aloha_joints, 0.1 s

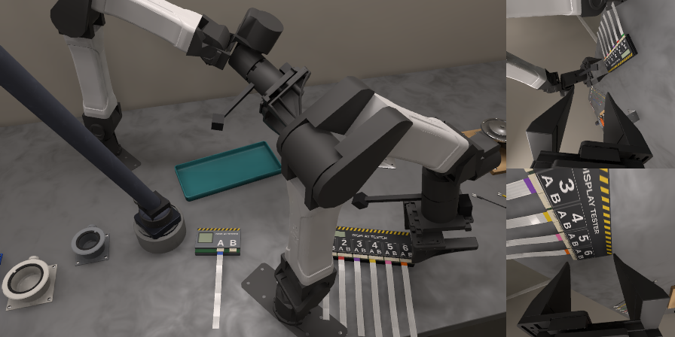R joints -21 -3 125 45 99 32, 303 -397 40, 14 -23 -96, 81 59 -2, 75. L joints 54 6 109 2 60 53, 236 -145 203, 4 -92 -39, 37 38 -85, 54. Camera -213 -459 675, 51 48 -72, 68 -73 0
[0.949, 0.105, 1.900, 0.038, 1.041, 0.922, 0.72, -0.363, -0.053, 2.190, 0.784, 1.733, 0.554, 1.00]

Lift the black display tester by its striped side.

[0.949, 0.105, 1.900, 0.038, 1.041, 0.922, 0.72, -0.363, -0.050, 2.188, 0.784, 1.733, 0.556, 1.00]
